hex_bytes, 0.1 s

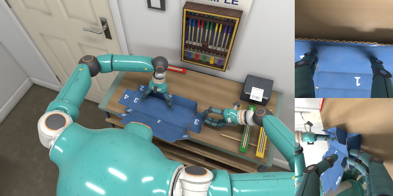R 179 928 496, -78 53 33, 45 85 -28, 24, tips 0 -23 146, 12 22 147, -12 14 144. L -42 979 618, -11 97 -21, 90 1 -43, 126, tips 0 75 146, 12 -72 147, -12 -74 147. Base. Camera 1855, -8 83 55, 100 9 0

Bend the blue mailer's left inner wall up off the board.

800800800800800800B6180080080080080080080081D80180080080080080080014A8008087F38007F27FF800800800800800800
